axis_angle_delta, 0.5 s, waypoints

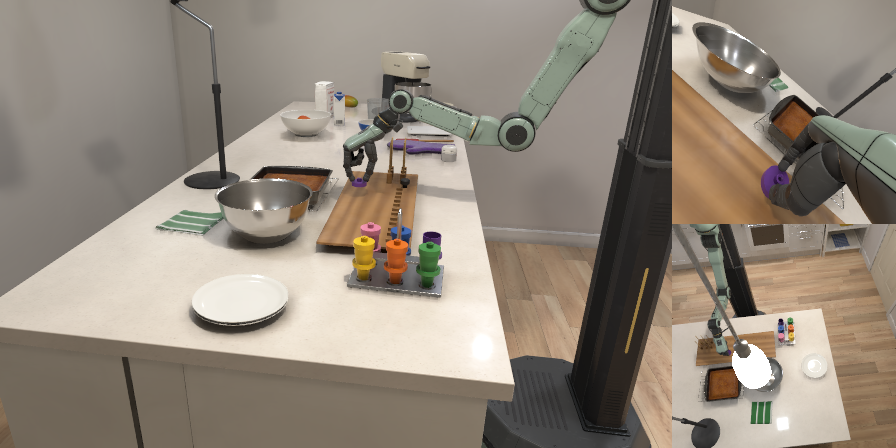R 704 -20 98, 1 0 -100, 99 11 1, 13, tips 19 32 149, 21 75 150, 8 53 78, -14 50 69. Base. Camera 496 1556 588, 16 -91 -38, -98 -17 0

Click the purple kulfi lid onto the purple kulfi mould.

position: -6.5 12.5 2.2; rotation: 0.06 0.21 0.98 2.9; gripper: 0.0; thumb: 0.2 1.5 -0.3; index: 0.2 -1.4 -0.4; middle: 0.0 0.0 -0.2; ring: 0.0 0.1 -0.2
base: 0.0 0.0 0.0
